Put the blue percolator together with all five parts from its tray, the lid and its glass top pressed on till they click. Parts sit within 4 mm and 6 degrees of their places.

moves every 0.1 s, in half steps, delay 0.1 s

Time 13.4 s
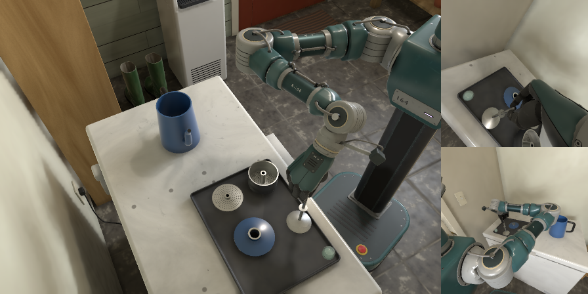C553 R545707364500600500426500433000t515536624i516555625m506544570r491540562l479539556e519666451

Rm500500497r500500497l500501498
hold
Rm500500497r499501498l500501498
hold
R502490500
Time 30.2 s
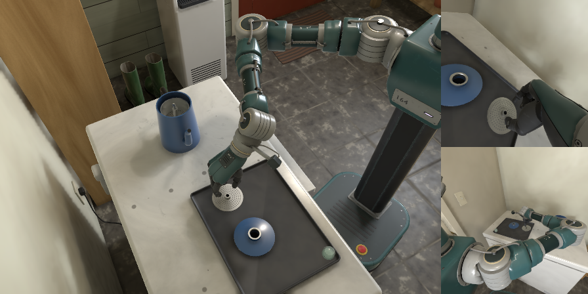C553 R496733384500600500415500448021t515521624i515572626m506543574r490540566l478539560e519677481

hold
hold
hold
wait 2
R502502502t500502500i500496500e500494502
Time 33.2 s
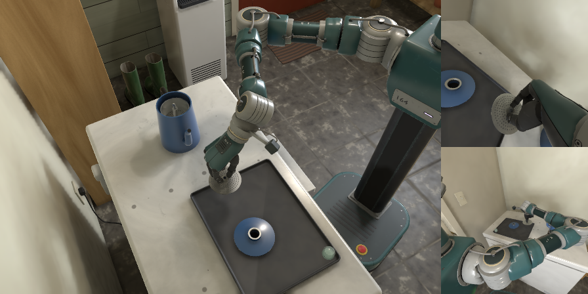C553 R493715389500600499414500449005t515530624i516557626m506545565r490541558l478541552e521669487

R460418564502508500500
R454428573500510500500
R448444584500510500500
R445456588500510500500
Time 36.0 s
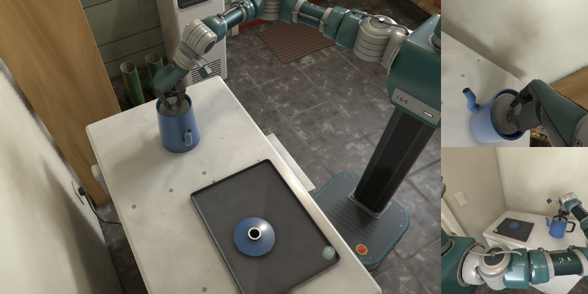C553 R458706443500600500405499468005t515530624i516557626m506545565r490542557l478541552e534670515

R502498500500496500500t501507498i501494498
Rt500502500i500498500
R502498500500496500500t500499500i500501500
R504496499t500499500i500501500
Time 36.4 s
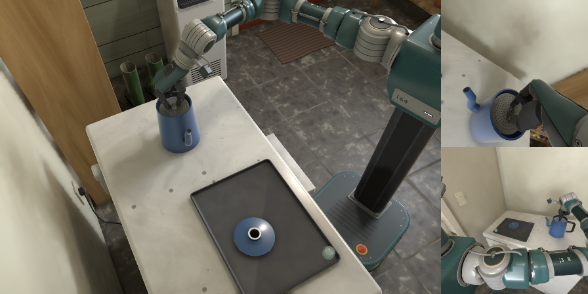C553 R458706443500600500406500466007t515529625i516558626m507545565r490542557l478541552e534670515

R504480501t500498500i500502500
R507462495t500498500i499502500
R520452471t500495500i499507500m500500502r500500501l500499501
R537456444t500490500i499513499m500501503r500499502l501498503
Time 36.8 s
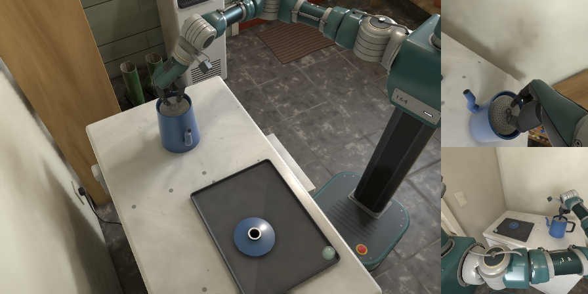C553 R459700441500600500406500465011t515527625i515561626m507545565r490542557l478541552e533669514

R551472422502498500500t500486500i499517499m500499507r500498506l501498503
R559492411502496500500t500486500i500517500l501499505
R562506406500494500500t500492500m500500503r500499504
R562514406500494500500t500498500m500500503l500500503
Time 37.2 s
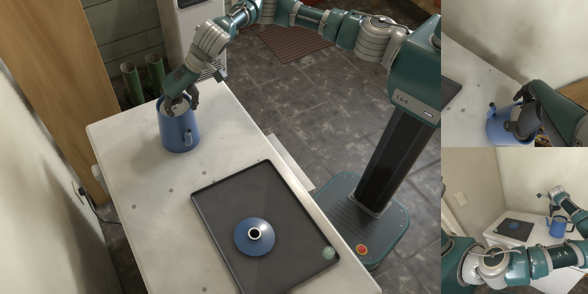C553 R470697423499600500407500463035t515512625i515580626m507544572r490540563l479539557e528669506

R562520406500492500500r500500502l500500502
R562522406500490500500
R560524407500488500500r500500502l500500501
R559528409500488498500
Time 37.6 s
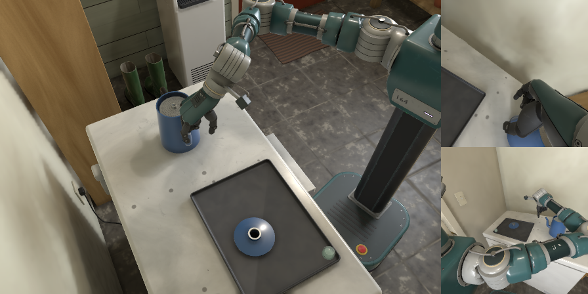C553 R481701406499600500409500458035t515512625i515582626m507544574r490540565l479539559e524670498

R559530409498488498500
R561532410498488500500
R559534409500488500500
R559536411500488500500
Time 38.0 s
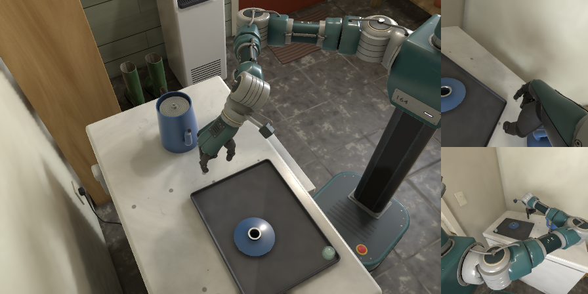C553 R494708385500600500414500449035t515512625i515582626m507544574r490540566l479539559e519674480

R559540411500488500500
R557544413500488500500
R556548415500490500500e495466430
R554552418498490502500e498468433
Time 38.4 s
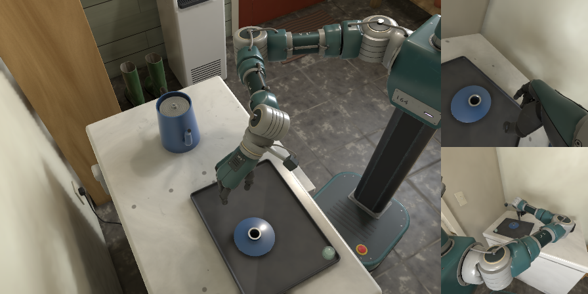C553 R506718367501600501418501442035t515512625i515582626m507544574r490540566l479539559e518675464

R548554427498492502500e502494431
R544564439500494500500e507530438
R526552460500496500500
R514540480
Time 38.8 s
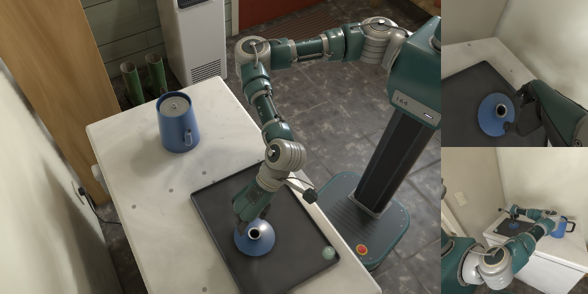C553 R513729354500600501421501438035t515512625i515582626m507544574r490540566l479539559e519676452

R507526495
hold
hold
hold
hold
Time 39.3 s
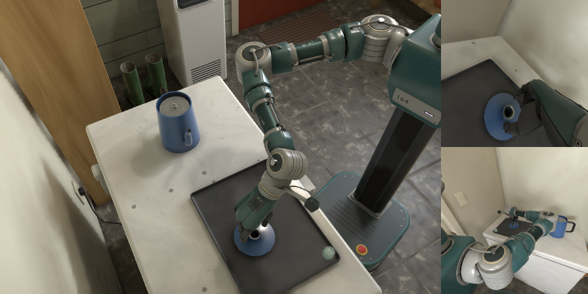C553 R514733353500600500421500438035t515512625i515582626m507544574r490540566l479539559e519678451

R502504502t500505500i500496500
R501510504
R503514505i500495500
R504516503t500504500i500494500
R504514501t500504500i500493500
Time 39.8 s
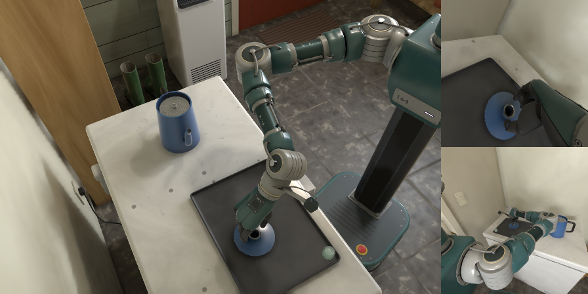C553 R514735354500600501421501438029t515517625i515577626m507544574r490540566l479539559e519679452

R502512500t500504500i500493500
Rt500505500i500493500
Rt500505499i500493499
Rt500506499i500492499
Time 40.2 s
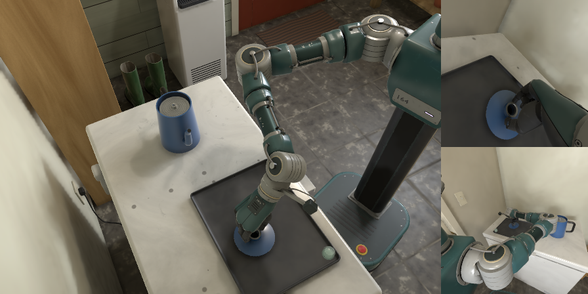C553 R514737354500600500421500438021t515521625i515570626m507544574r490540566l479539559e519680452

Rt500501499i500496499
Rt501506499i501492498r500500499
Rt501512498i502487497m500500497r500500497l500500498
Rt501517497i502484496l501500497
Rm500500497r500500497
Rm500500497r500500497l501501497
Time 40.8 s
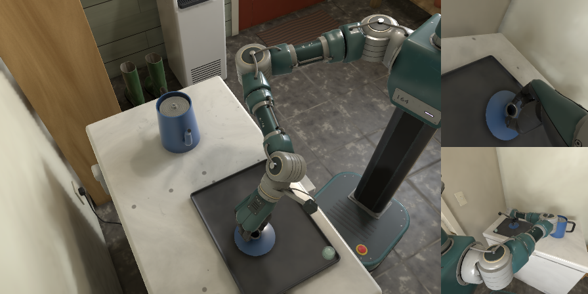C553 R514737354500600500421500438017t515523625i515567626m507544571r491540563l479539557e519680452

Rt502516496m500500497
Rm500500497r500500497l500500498
Rm500500497r500500497l500500498
R502498500
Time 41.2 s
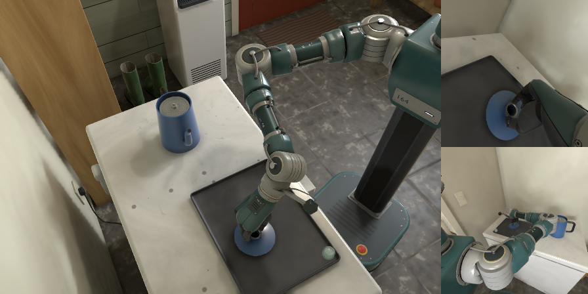C553 R514737354500600500421500438017t515523624i515567626m507544568r491540560l479540554e519680452

R502486500500500500500t502515497m500500497r499501498l500501498
R502466502
R497440508
R490422519m500501498r500501499l500501499e494462523
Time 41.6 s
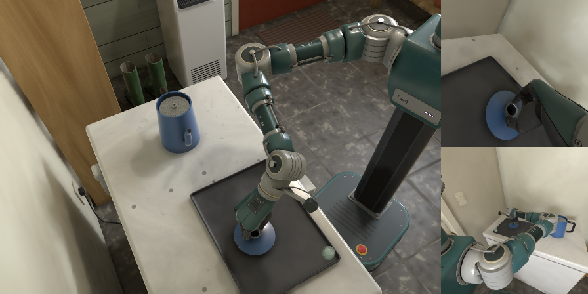C553 R514733354500600500421500438017t515523625i515567626m507544565r490541558l479541552e519678453

R481414537e493454537
R470416551500502500500
R462422564500504500500t500515496r500501499
R458432572500506500500
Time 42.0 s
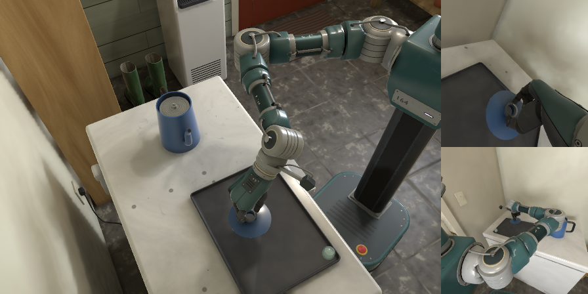C553 R508716363500600500421500439018t516523625i515567626m507545563r490541557l478541551e517670463

R455440577500506500500
R453446579502508500500
R453450581502510500500e510480567
R450454582500512500500
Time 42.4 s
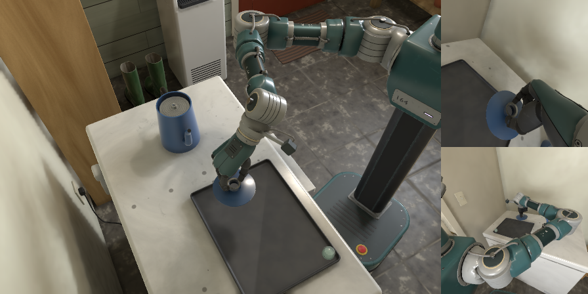C553 R500706377500600500418500442018t515524624i515567626m507545563r490542556l478541551e518667475

R450458584500512500500
R448462586500512500500
R448466586502512500500
R448468586502512500500
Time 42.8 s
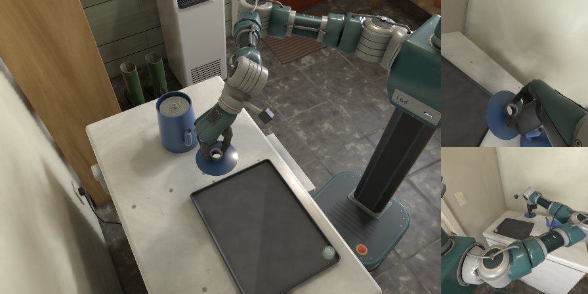C553 R489697394500600500414500449018t515524624i515567626m507545563r490542556l478541551e521665488

R450470586500512500500
R447474588500512500500
R447476590500512500500e524498549
R447480590502512500500e524498547
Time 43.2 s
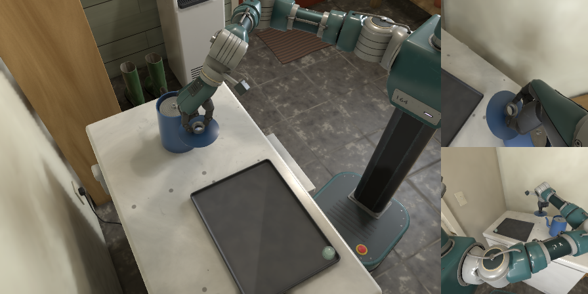C553 R476691415501600500409501458018t515524624i515567626m507545563r490542556l478541551e526665502

R447484590502510502500
R447490588500510502500
R450496582500508500500
R458504572500506500500
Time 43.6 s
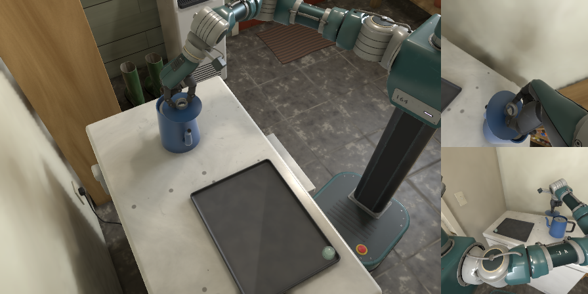C553 R465688431500600500407500464018t515524624i515567626m507545563r490542556l478541551e530665508

R471512549500504502500
R485516528502504502500
R496510511
hold
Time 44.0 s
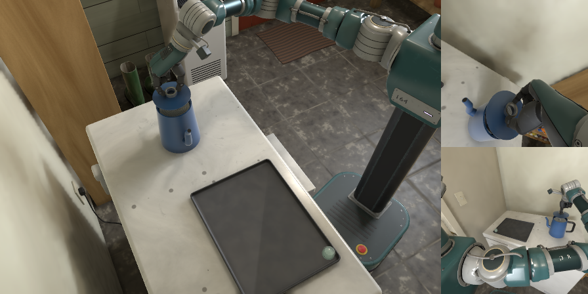C553 R458691442500600500406500467018t515524624i515567626m507545563r490542556l478541551e532667512

hold
hold
hold
R506512501496500499500
R506526501
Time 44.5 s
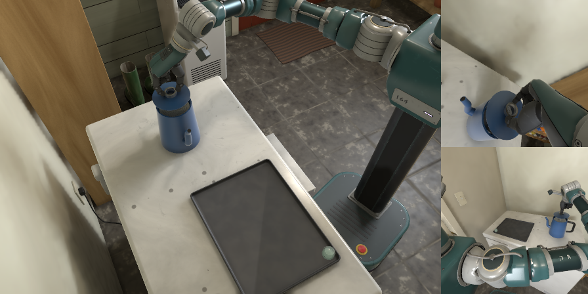C553 R458691443500600500405500468018t515524624i515567626m507545563r490542556l478541551e533667513

R506532503496500499500t500515496i503484495r500501499
R504528501
R504522501
R504516499
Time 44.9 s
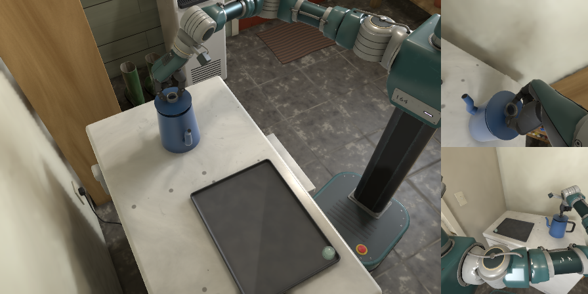C553 R458698443500600498405500468018t514523624i515567625m507545563r490543556l478541551e534668515

R504514499
R504512499
R504512501
R502516500
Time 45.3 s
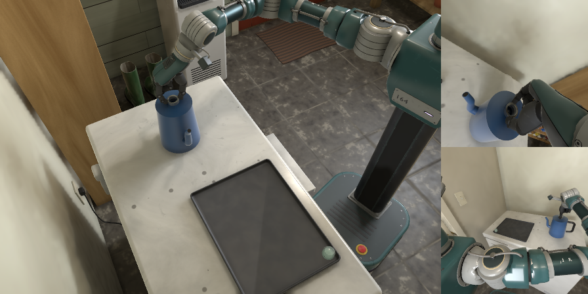C553 R458700443500600497405499468018t514523624i515567625m507545563r490543556l478541551e534668515

hold
R502512500
R504508501
R504502501
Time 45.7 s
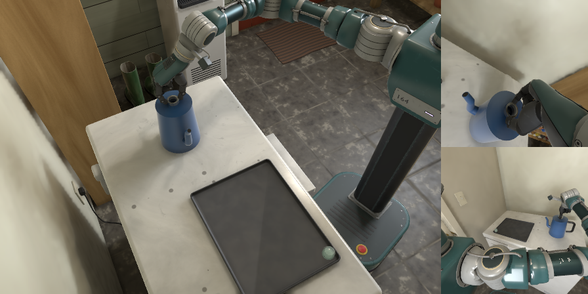C553 R458700443500600497405499468018t514523624i515566625m507545563r490543556l478541551e534669515

R504498501t502515497i502485496
R504494501
hold
hold
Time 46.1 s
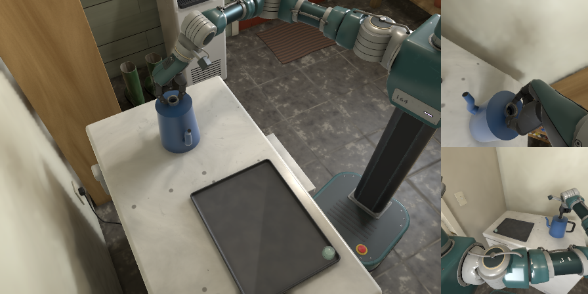C553 R458700443500600498405500467018t514523624i515567625m507545563r490543556l478541551e534669515

R504494499
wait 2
R504494501500498500500t501508499i501492499
R504494501500496500500t500501500i500500501
Rt500499500i500501500
R502494498t500498500i500501499
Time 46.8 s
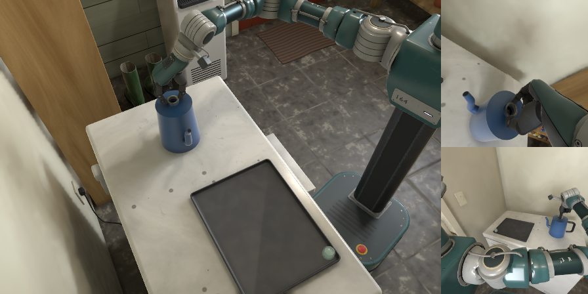C553 R458699443501600498406500466019t514522624i515568626m507545563r490543556l478541551e534668515

R502480498t500498500i500501499
R507466495t500497500i500502500
R529462475t500492500i500510500m500499504r500500503l500499502
R556472449500498500500t501490500i500513500m500499506r500499503l500498505
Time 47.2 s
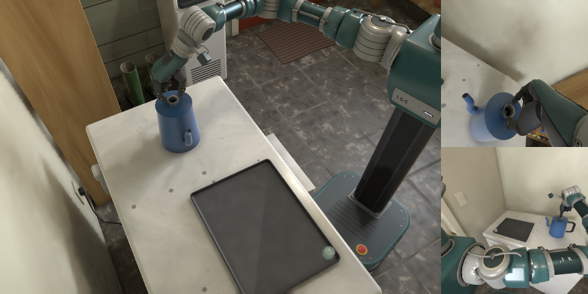C553 R459695442501600498406500466023t514520624i515570626m507545563r490543556l478541551e533668514

R574488430t501493500m499500506r500498507l500499504
R579502423502496500500m499500506r500499504e491492482
R582512419500494500500m500500505l500500502
R582514421500492500500m500499504r500500502
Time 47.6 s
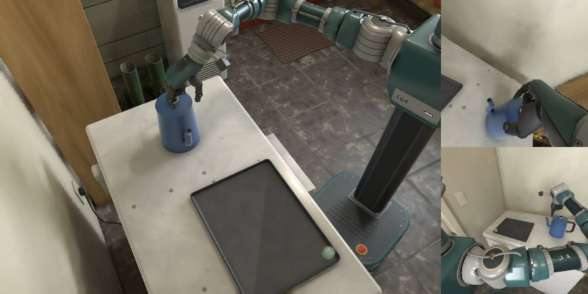C553 R473693428500600498407500464037t515511624i515582626m506544571r490541562l478540556e531666510

R582518421500492500500
R582520421500490500500m500500501r500500502l501500502
R582522421500488500500r500500502
R582524421500488498500
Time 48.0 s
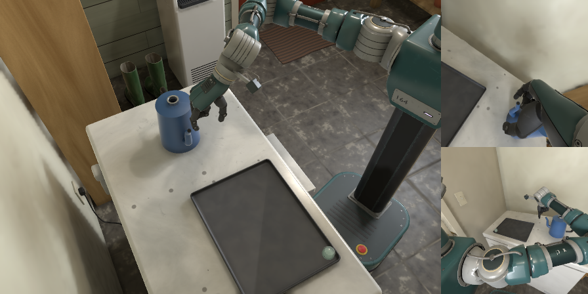C553 R490697412500600498409499458037t515511624i515582626m506543574r490541564l478540558e527666502

R579524423500488500500l500499501e477492447
R579524423500486500500r500499501e478494445
R579524423500486500500
R579526423500486500500
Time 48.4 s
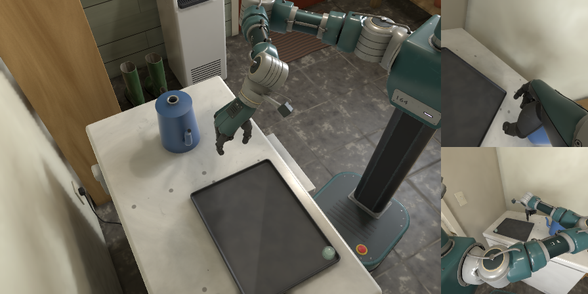C553 R506702396500600498413499450037t515511624i515582626m506544574r490540566l478539559e522666490

R580528421500486500500
R579528423500486500500
R581530423502484500500e487504414
R579530425500484500500e494504411
